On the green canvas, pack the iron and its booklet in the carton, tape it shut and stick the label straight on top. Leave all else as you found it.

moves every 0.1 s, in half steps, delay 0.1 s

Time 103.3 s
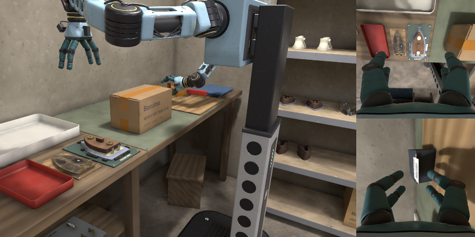C519 R487590646419530550525596484045t518469631i519531631m481531631r481469631e577515639 L419535483500600500547500588112t519565631i519434631m481435631r481566631e468501428

R477522517508494512500
R467530523509492516500t500504501i500495500m500495500r500505500
R463530523509492516500t500504500i500495500m500495500r500505500
R467522519508494512500t500504500i500495500m500496500r500505500
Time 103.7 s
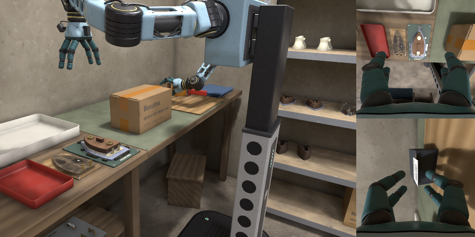C519 R484593648416524549520597488037t518473631i519527631m481526631r481473631e573519638 L419535483500600500547500588112t519565631i519434631m481435631r481566631e468501428

R473514515506498508500t500505500i500495500m500495500r500505500
R475506513504500506500t500505500i500495500m500495500r500505500
R479504513t500505500i500495500m500495500r500505500
R486502509502500502500t500505500i500495500m500495500r500505500
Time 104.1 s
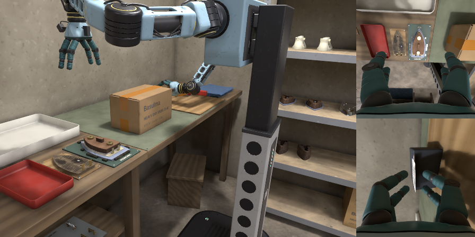C519 R478596651414516548514599492026t518479631i519521631m481521631r481479631e568523635 L419535483500600500547500588112t519565631i519434631m481435631r481566631e468501428

Rt500505500i500495500m500495500r500505500
Rt500505500i500495500m500495500r500505500
Rt500505500i500495500m500495500r500505500
Rt500505500i500495500m500495500r500505500
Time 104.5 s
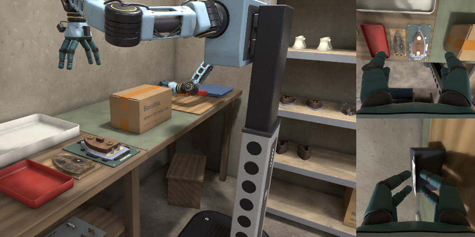C519 R476596652414515548513599493014t518485631i519515631m481515631r481485631e566524634 L419535483500600500547500588112t519565631i519434631m481435631r481566631e468501428

Rt500505500i500495500m500495500r500505500
Rt500505500i500495500m500495500r500505500
Rt500505500i500495500m500495500r500505500
Rt500505500i500495500m500495500r500505500
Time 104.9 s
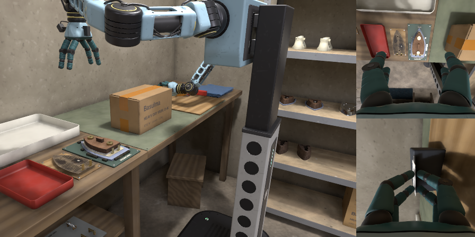C519 R476596652414515548513599493002t518491631i519509631m481509631r481491631e566524634 L419535483500600500547500588112t519565631i519434631m481435631r481566631e468501428

Rt500504498i500493497m500493497r500507497
Rt500514492i500478487m500478487r500522487
Rt500523485i500466474m500466475r500534474
Rt500525482i500464470m500465471r500536470
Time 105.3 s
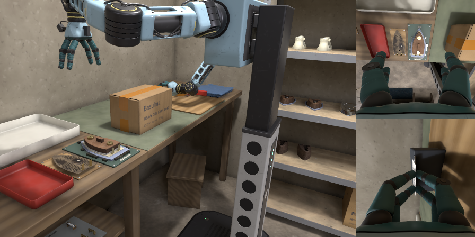C519 R476596652414515548513599493000t518494631i519507631m481506631r481493631e566524634 L419535483500600500547500588112t519565631i519434631m481435631r481566631e468501428

R502500498t500524483i500465471
R502494500496500496500t500523484r500535471
R500488500494500490500
R496480502489500482500
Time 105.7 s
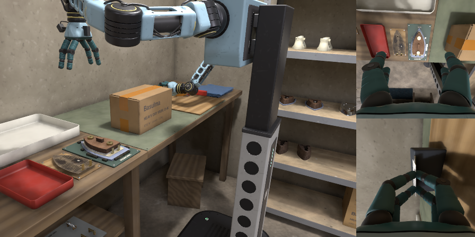C519 R476596653414515548513599493000t518495629i519505630m481505630r481495630e566524635 L419535483500600500547500588112t519565631i519434631m481435631r481566631e468501428

R492474506487500475500
R486468509483500471500
R479464513483500469500
R475462515481500469500
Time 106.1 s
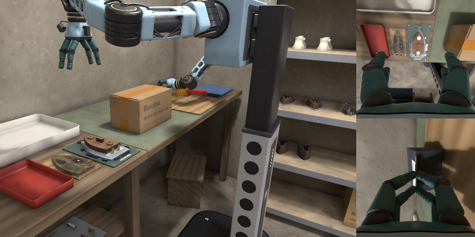C519 R475594653416528547525596486000t518495629i519505630m481505630r481495630e569518638 L419535483500600500547500588112t519565631i519434631m481435631r481566631e468501428

R475464513481500469500
R475460513485500473500
R480454509487500479500
R486450507491500486500e498462506
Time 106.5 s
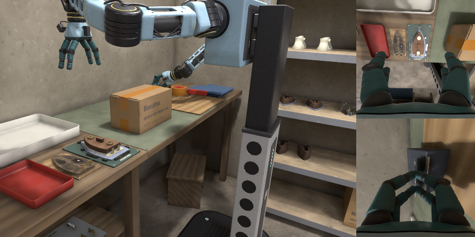C519 R471589655423547543541588477000t518495629i519505630m481504629r481495630e569509640 L419535483500600500547500588112t519565631i519434631m481435631r481566631e468501428

R492450504492500490500
R496462502
hold
hold
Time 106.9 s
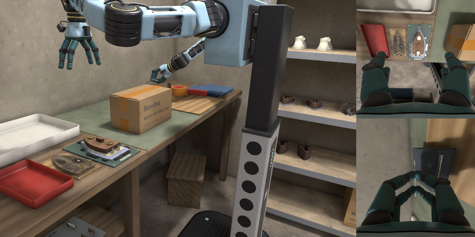C519 R469580656428556540549583472000t518495629i519505630m481504629r481495630e569503641 L419535483500600500547500588112t519565631i519434631m481435631r481566631e468501427

hold
hold
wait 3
R502500502
hold
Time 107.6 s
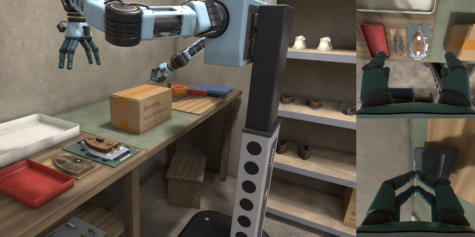C519 R468580656428557540549582472000t518495629i519505630m481504629r481495630e569502641 L419535483500600500547500588112t519565631i519434631m481435631r481566631e468501427

hold
R502498500
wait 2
R515480463
R527460427502498498500
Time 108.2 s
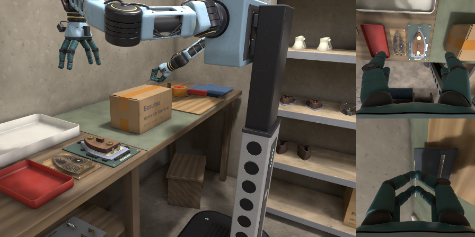C519 R468580657428557540549582472000t518495629i519505630m481504629r481495630e569502641 L419535483500600500547500588112t519565631i519434631m481435631r481566631e468501427

R536444397
R538440389e534492503
R538440385500498498500
R536442385
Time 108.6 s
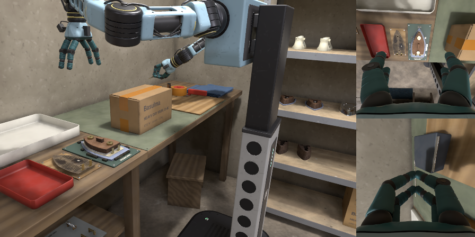C519 R473572643428557540550582473000t518495629i519505630m481504629r481495630e574500642 L419535483500600500547500588112t519565631i519434631m481435631r481566631e468501427

R533448381500498496500
R529454377
R521462373500498496500
R513472370498498496500t501523485i500466472m500466473r500536470
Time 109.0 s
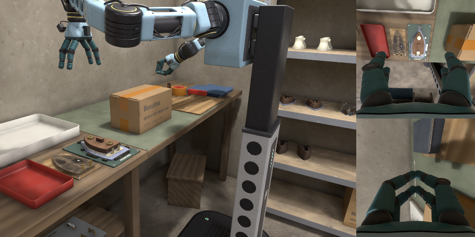C519 R480562621429558539552581474000t518495629i519505630m481504629r481495630e575499642 L419535483500600500547500588112t519565631i519434631m481435631r481566631e468502428

R505482368
R499492366498500496500e381510473
R493498366498500496500
R491502366496500496500
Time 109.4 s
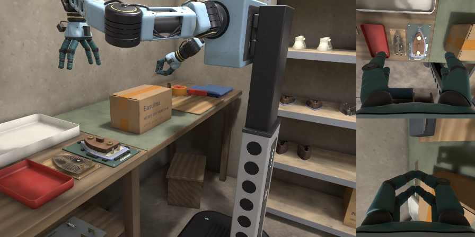C519 R480560599430560539554580473000t519495629i519505630m481504629r481495630e561500639 L419535483500600500547500588112t519565631i519434631m481435631r481566631e468502428

R489504365496500496500e371520431
R489504365496500496500e377524417
R489504367498500496500e387526410
R489508369498500496500e402532404
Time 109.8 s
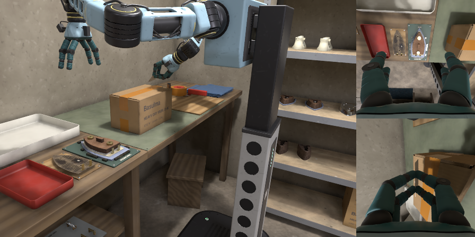C519 R478560577432562538556578472000t519495629i519505630m481504629r481495630e539504628 L419535482500600500547500588112t519565631i519434631m481435631r481566631e468502428

R481522375498498496500
R476538387
R483546421496498498500
R498546456496500496500
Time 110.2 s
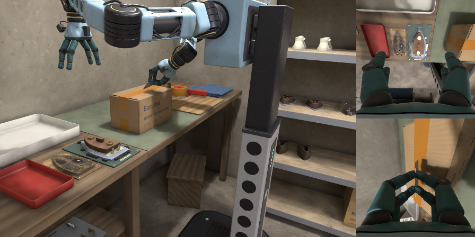C519 R475565556433564538558577472000t519495629i519505630m481504629r481495630e523510611 L419535482500600500547500588112t519565631i519434631m481435631r481566631e468502428

R509538482490500488500
R512530494485498475500
R510520500477498463500
R504510502474500455500
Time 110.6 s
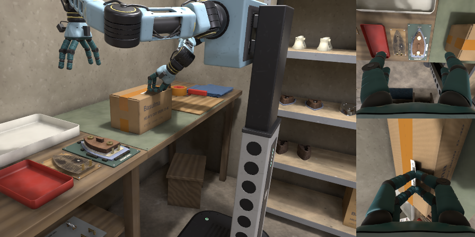C519 R476571552439572534564569468000t519495629i519505630m481504629r481495630e522515606 L419535483500600500547500588112t519565631i519434631m481435631r481566631e468502428

R500502502470500449500
R496498502468500447500
R496496504468500447500
R496496504468500449500
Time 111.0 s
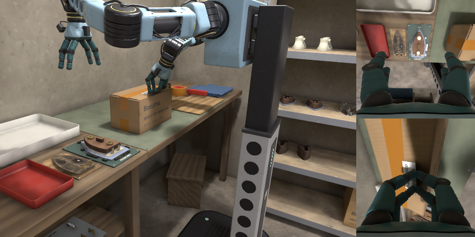C519 R476573552464591521581542458000t519495629i519505630m481504629r481495630e525515611 L419535482500600500547500588112t519565631i519434631m481435631r481566631e468502428

R496496504468500449500
R498496502468500449500
R496502504472500453500
R496506504477500461500
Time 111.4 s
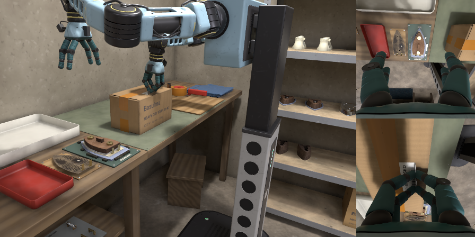C519 R475573552490599506588512454000t519495629i519505630m481504629r481495630e525515612 L419535482500600500547500588112t519565631i519434631m481435631r481566631e468502428

R496508504485500475500
hold
R502506502
hold
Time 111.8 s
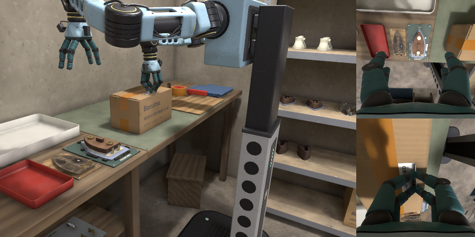C519 R475573552508600495588490454000t519495629i519505630m481504629r481495630e525517610 L419535483500600500547500588112t519565631i519434631m481435631r481566631e468502428

hold
R506506500t500512494i500480489m500481489r500521487
R508506500502500500500t500499500i500499500m500499500r500499500
R514506501500500498500t500498500i500502500m500502500r500498500
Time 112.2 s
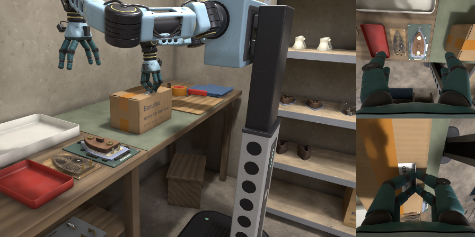C519 R475573552508600495588490454000t519495630i519505630m481505630r481494630e525517610 L419535482500600500547500588112t519565631i519434631m481435631r481566631e468502428

R520506499500502496500t500497500i500504500m500504500r500497500
R526506499498502494500t500491500i500510500m500511501r500491500
R532504501498504494500t500489501i500511500m500513501r500489500
R538502501498502494500t500489501m500514501r500488501
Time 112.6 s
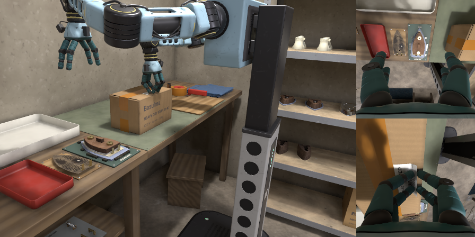C519 R477573552511599494588488453007t519489629i519512630m481509630r481489629e525517610 L419535482500600500547500589112t519565631i519434631m481435631r481566631e468502428

R540500498498502496500t500489502i500504501m500515502r500488502
R531500485t500489503m500517502r500489503
R511504474i500501500m500503500r500494501
R495506466t500506499i500491497m500488497r500509498
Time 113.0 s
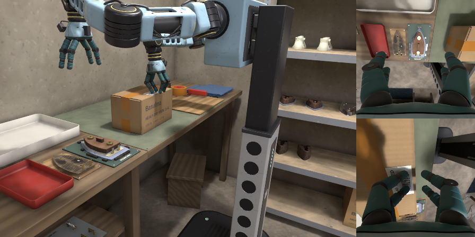C519 R482573551512599493587486452025t519477631i519518631m481523631r481478631e527518612 L420534483500600500547500588112t519565631i519434631m481435631r481566631e468502428

R487508461t500510498i500490497m500484497r500513497
R489508470t500509498i500490497m500486497r500513497
R493504482t500506498i500492497m500491497r500510497
R492502498t500495503i500508503m500508503r500494503
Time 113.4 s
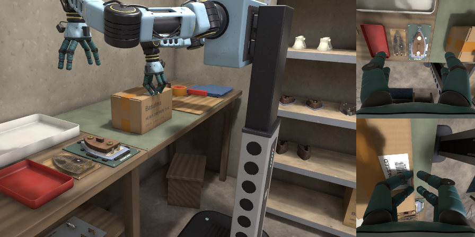C519 R480574545513599493587485452006t519487629i519509628m481508628r481490628e524519607 L419535482500600500547500588112t519565631i519434631m481435631r481566631e468502428

R486500509t500493503r500491503
R475500519t500491504m500510503
R465502525t500492503r500493502
R461504527t500492503i500502500r500494502
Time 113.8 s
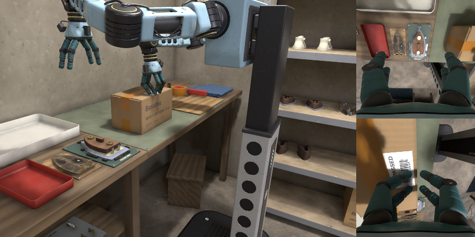C519 R477573546513599493587485452015t519485630i519517631m481517631r481485630e523518606 L420534482500600500547500588112t519565631i519434631m481435631r481566631e468502428

R463504529t500492503
R479506529t500491503r500495502
R495506534r500495501
R509506536t500491502r500495501
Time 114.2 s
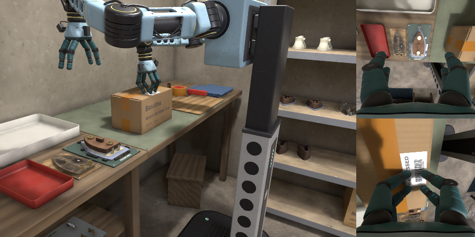C519 R472573550513599493587485453018t519484631i519518631m481518631r481483631e522517605 L419535482500600500547500588112t519565631i519434631m481435631r481566631e468502428

R516508541
R523508537r500498500
R527508529t500493501r500501500
R532508513t500495501e515500521
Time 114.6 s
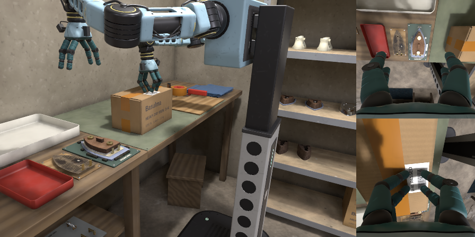C519 R473573555512599493587486453021t518480632i519518631m481518631r481479631e524517609 L419535482500600500547500588112t519565631i519434631m481435631r481566631e468502428

R538508497t501496501r500502500
R544508490t501499501
R549510486t502504500
R551512486t502510499
